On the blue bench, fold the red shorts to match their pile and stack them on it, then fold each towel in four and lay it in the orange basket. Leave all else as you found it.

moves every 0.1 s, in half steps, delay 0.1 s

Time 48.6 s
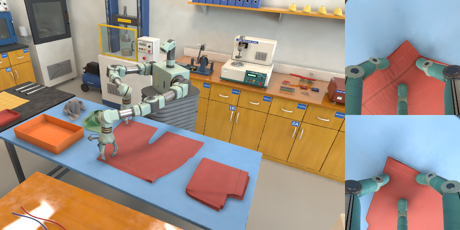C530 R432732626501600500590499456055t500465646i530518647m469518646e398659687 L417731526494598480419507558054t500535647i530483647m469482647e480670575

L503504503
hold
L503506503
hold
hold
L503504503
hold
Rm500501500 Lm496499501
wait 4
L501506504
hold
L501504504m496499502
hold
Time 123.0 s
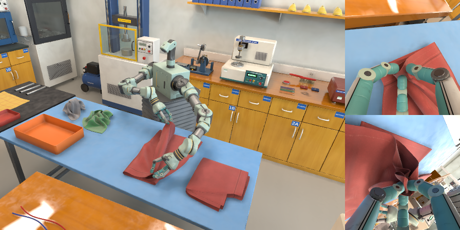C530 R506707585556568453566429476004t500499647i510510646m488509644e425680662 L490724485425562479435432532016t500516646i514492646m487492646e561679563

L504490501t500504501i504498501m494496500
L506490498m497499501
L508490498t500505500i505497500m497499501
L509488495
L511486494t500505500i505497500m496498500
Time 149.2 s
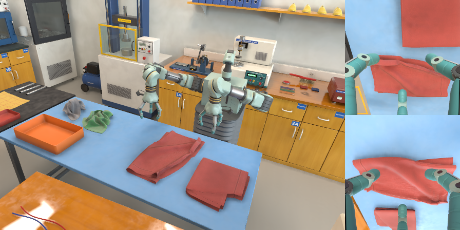C530 R479678554499599489587506548087t500448646i544526647m455526646e478634630 L564673526501600500507500400088t500553647i545474647m455474647e630636534

R485536377470520504500t500501500i499499500m501499500 L464552569t500501500i503498500m498499500
R486538378469522502500 L464554569
R488540380469522502500m501499500 L463556567i500501500m501501501e456558500
R489540384467522502500 L463558567501502502500t500496500i494504500m506504500
R493542389468522504500t500501500i499499500m502499500 L464560564t500498500i498501500m501501500
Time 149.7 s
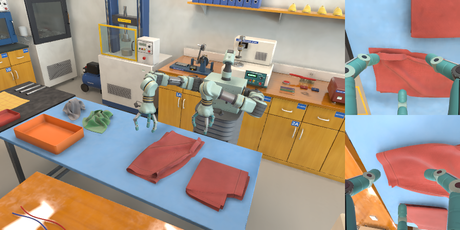C530 R475685530496596471593515534085t500449646i544525647m456525646e483643616 L556683539500600500507500400089t500553647i545474647m455474646e623645534

R496544396466524505500i499500500m501500500 L465562562t500493499i491505499m508505499
R499546401465524503500m501500500 L467562559t500499500i501499500m499499500
R504548410465524503500t500501500i499500500 L468564557
R505550418465524503500m501499500 L469566552t500501500i503498500m497498500
R511552429465524503500 L471568547
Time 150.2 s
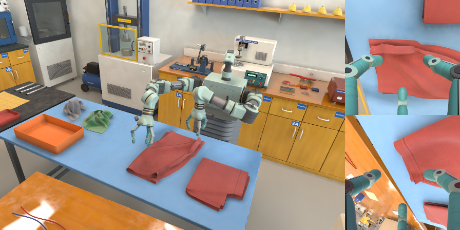C530 R474694508488587452597521515083t500450646i543525647m457525646e488653606 L549696551500600500506500400080t500548647i541476646m459476646e615656535

R514554439469522502500 L473570545
R519558448477514501500 L473576540
R519564456 L473582540
R519570460 L474588536
R520572464 L476590535e471576520
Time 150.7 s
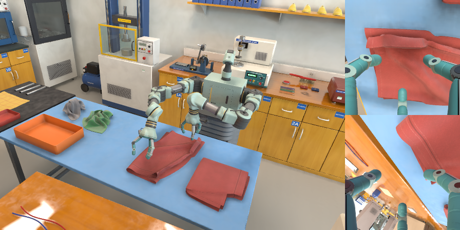C530 R475705495480577440597524499082t500451646i543525647m458524647e490664602 L543710559500600500506500400081t500548646i542476646m458475646e608666537

R521566468 L478582530e473574521
R525558473 L485570524e484560516
R529540474 L494548515e491544511
R534524474 L506530504e504524501
R542510474 L523514493e522514489
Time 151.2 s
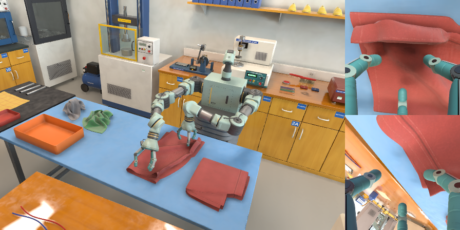C530 R479718489480577439597524498082t500451646i543525647m458524647e497672595 L538726565500600500506500400081t500548646i542476646m458475646e603679541

R548504472 L539506483e534508481
R554502472 L551504477e546510474
R556500473 L556502473e554508472
R561502474 L564504471e558514473
R561502476 L567504468e566510470
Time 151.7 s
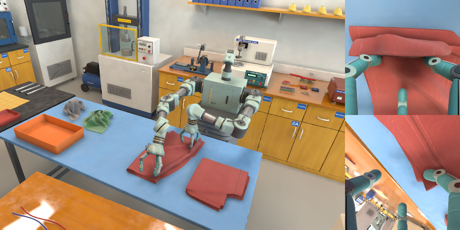C530 R487720483480577439597524499082t500451646i543525647m458524647e506673589 L545728562500600500506500400081t500548646i542476646m458475646e609681537

R560502476 L566506470e567508472
R551498481 L560502470e560504476
R541482491 L548484474e548490480
R530462503 L534464474e533478485
R523442513 L521440474
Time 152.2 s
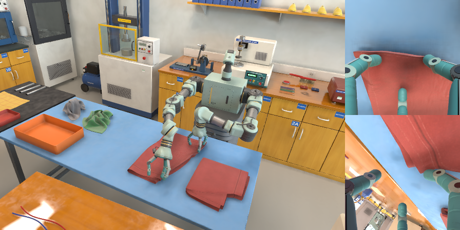C530 R497721477480577439597524498082t500451646i543525647m458524647e514673584 L556729556499600500506500400081t500548646i542475646m458475646e621682532

R519428521 L510428473
R516428529506496500500 L502426474
R514436535515490499500 L498432473
R508444544521486501500 L493440473
R502450552525482500500 L491444471
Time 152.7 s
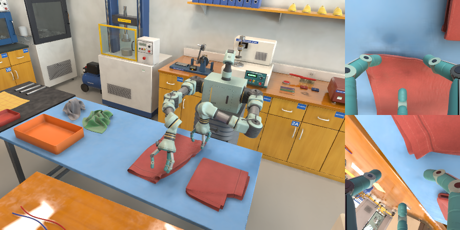C530 R501709480481578440597524500082t500451646i543525647m458524647e510665587 L559717550500600500506500400081t500548646i542475646m458475646e624673530

R493454563528482501500 L491448471
R486456572530480501500 L489450472
R479458583530480501500 L488454470
R475460590527482500500 L488454468
R471462598527482500500 L487458466
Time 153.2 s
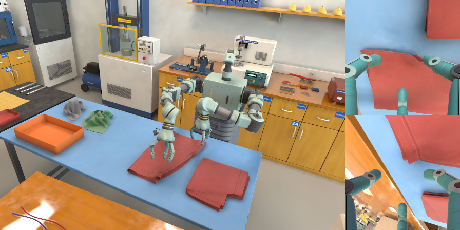C530 R500701492487587453596524516082t500451646i543525647m458524647e506656590 L557707544500600500506500400081t500548646i542475646m458475646e624664530

R467466604525482500500 L485460467
R462470609525482500500 L485462467
R459472614525484500500 L485464467
R458474617525484500500 L484466465
R457476619525484500500 L484470465
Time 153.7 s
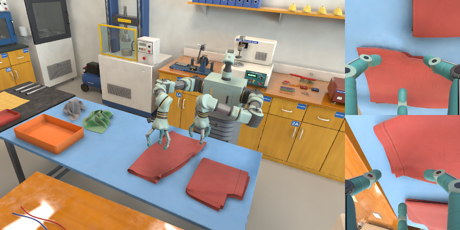C530 R493695512491594467593520531082t500451646i543525647m458524647e494649601 L553700538500600500506500400081t500548646i542475646m458475646e622658532

R455480620523486501500 L484472465
R453482621523486501500 L484474465
R454486618521486499500 L487478466
R456488611521488499500 L488480468
R470492581515492499500 L493486477
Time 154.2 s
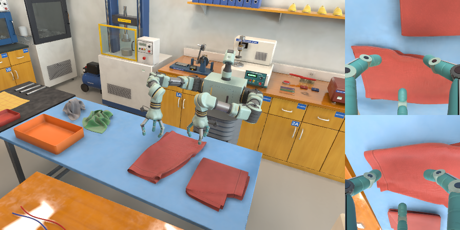C530 R484692535493598481589515543082t500451646i543525647m458524647e483643616 L550695531500600500506500400081t500548646i542475646m458475646e619652534

R485494549
R496496520
R502496506
hold
hold
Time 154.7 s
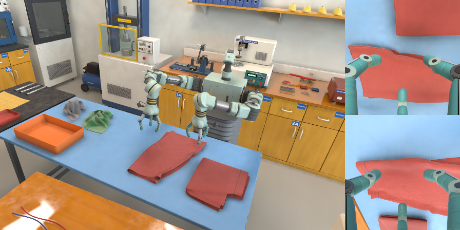C530 R479691545494599487588511547082t500451646i543525647m458524647e479641623 L549694528500600500506500400081t500548646i542475646m458475646e617651534

hold
hold
R513510508502498499500t500503500i497498500m503498500 L491508505i499501500m501501500
R522524516504496499500t500507500i491495499m509495499 L477520507t500499500
R531540524506494498500t500504500i495497500m505498500 L466534511t500495500i494504500m507504500
R533548525508494498500t500501500i501500500m499501500 L459544511t500498500i498501500m502501500
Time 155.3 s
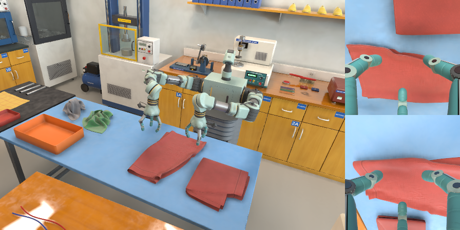C530 R481693546494599488587511548072t500455646i538522646m463521646e479642623 L547695528500600500506500400080t500548646i541476646m458476646e616651535

R536554526510494497500t500498500i503502500 L458550514t500493499i491505499m509505499
R538558526510494497500t500499500i502501500m498501500 L458554514t500499500i499501500m501500500
R537562524509494495500 L462560512i501499500m499499500e453550517
R534566520509494495500i499500500 L466562511i503498501m498499501
R528570516511494494500t500506499i493496499m507496499 L470564512
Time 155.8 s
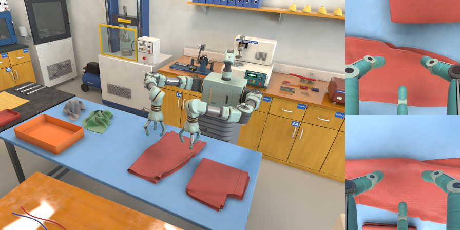C530 R487705551497600494585506552075t500454646i539523646m461523646e477647624 L538706530500600500506500400071t500544646i537478646m463478646e608658538

R525570511511494496500t500502500i498499500m501499500 L474566511t500499500i500500501
R521570506510494497500t500507499i492495499m508495499 L482566510i499501500
R518570503t500499501i502501501m498501501 L488566508
R513568500504496499500 L492564507
R510566499 L496564506
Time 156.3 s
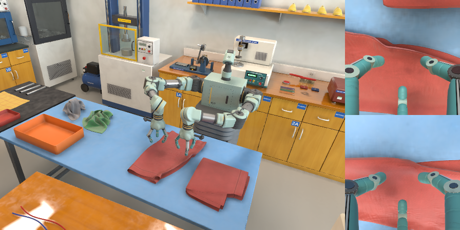C530 R491719553500600500583500555065t500459646i535520646m466520646e476654622 L533719532500600500506500400071t500543646i538478647m462478647e604667540

R508560499i502501500 L497560505
R506554500 L499552503500498500500
R506536500 L501536502
hold
hold
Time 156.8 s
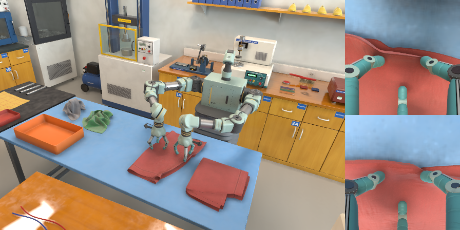C530 R492730552500600501583500556070t500457647i538522647m463521647e476661620 L532730532500600500507500400071t500543646i538478647m462478647e603675541

hold
R503498501
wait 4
R501498502
hold
hold
L503498501
R503500501 L503500501
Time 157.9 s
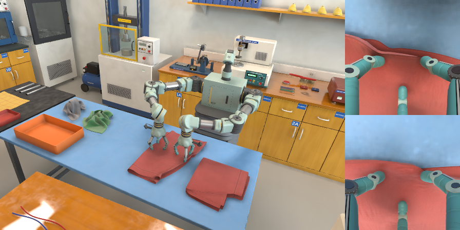C530 R492730552500600501583500556071t500457647i538522647m463521647e476662620 L532730532500600500507500400071t500543646i538479647m462478647e603675541

R503502501 L503504501
L503506501
L504506501
R503500501 L504504501
R503502501t500499500 Li500499500
hold
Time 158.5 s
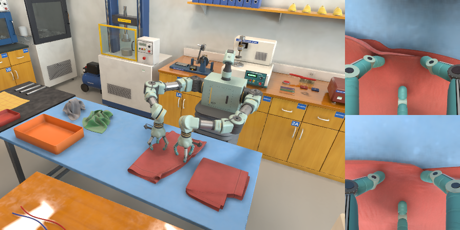C530 R492731552500600501583500556071t500457647i538522647m463522647e476662620 L532731532500600500507500400070t500543646i538479647m462478647e603676541

R502502499
L503504501
Lt500501500
R503500501
Rt500499499
Rm499500499
hold
Ri500501499
hold
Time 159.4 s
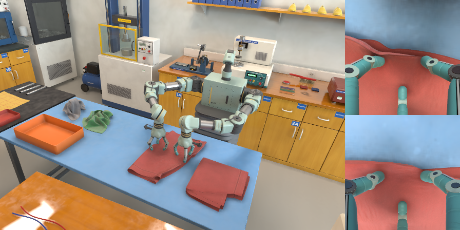C530 R492731552500600501583500556071t500456646i538522646m462522646e476663620 L532731532500600500507500400071t500544646i538479646m462478647e603676541

Rt500504501i496498500m503498501 Lt500495500i496502500m504502500
R502500499m504498501
Rt500504501 Li496502500
Rt500505500i496498500m504498500 Lt500495500i496502500m504502500
Rt500505500i496498500m504497500 Lt500495500i496502500m504502500
Rt500506500i496498500m504497500 Lt500495500i496502500
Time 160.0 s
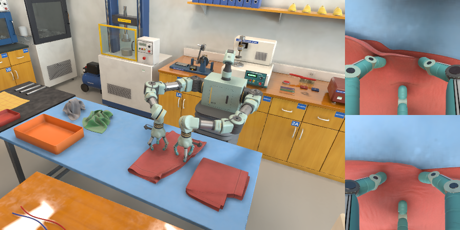C530 R492731552500600500583500556064t500461647i534520646m464521647e476663620 L532731532500600500507500400064t500538647i535480646m464479647e603676541

Rt500506500i496498500m504497500 Lt500495500i496502500m504502500
Rt500506500i496497500m505497500 Lt500495500i496502500
Rt500506500i496497500 Lt500495500i496502500
Rt500506500i496497500 Lt500495500i500500501m501500500
Rt500506499i496498500m505497499 Lt500495500i501500500
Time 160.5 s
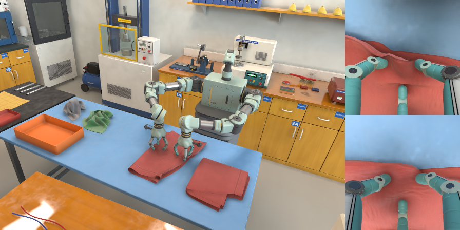C530 R492731552500600500583500556054t500468647i529517647m466520647e476663620 L532731532500600500507500400057t500532647i532481647m464479647e603676541

Rt500506499i496498500m505497499 Lt500495500
Rt500506500i496498500 Lt500494500
Rt500505500i496497500m504497500 Lt500494500
Rt500505500i496497500m504497500 Lt500494500m500501500
Rt500506500i495497500m504497500 Lt500494499
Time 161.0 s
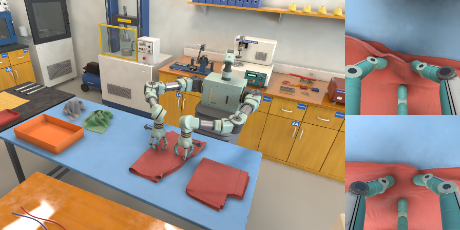C530 R492731552500600500583500556044t500475647i525515647m469518647e476663620 L532731532500600500507500400054t500525647i533481646m464479647e603676541

Rt500506500i495497500m505497500 Lt500494499
Rt500506500i495497500 Lt500494499
Rt500507500i495497500m505497500 Lt500495500
Rt500507499i495497499m505497499 Lt500495500
Rt500507499i494497499m506497499 Lt500495500
